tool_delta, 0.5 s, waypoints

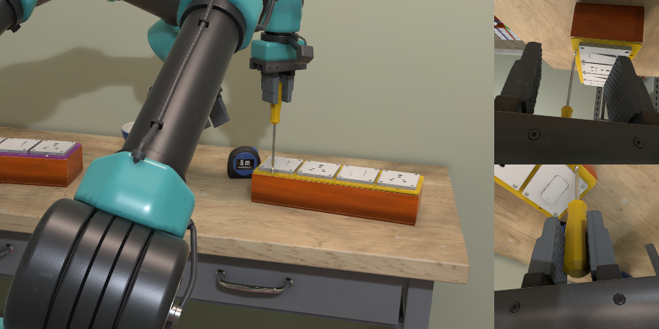R 66 286 1317, 0 100 0, -82 0 -57, 20. L -61 359 1385, 43 85 -31, 53 4 85, 57. Camera 506, 1 31 95, 100 -3 0

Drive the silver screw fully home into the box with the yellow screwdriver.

R498498501500500379480 L500500499499500499500
